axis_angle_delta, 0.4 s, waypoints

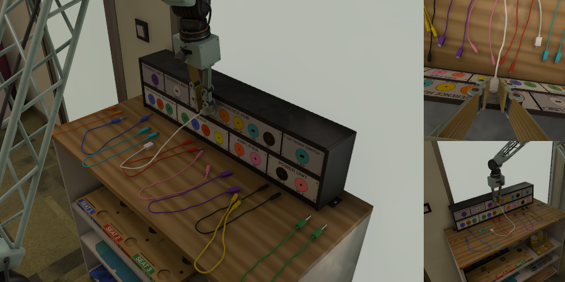R 319 -782 175, -1 -11 -99, 100 -1 -1, 20. Base. Camera -547 -4 817, 61 -57 -56, -69 -73 0

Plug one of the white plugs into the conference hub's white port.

position: 0.0 -2.1 0.0; rotation: -0.97 -0.01 0.24 1.9; gripper: 1.2
base: 0.0 0.0 0.0
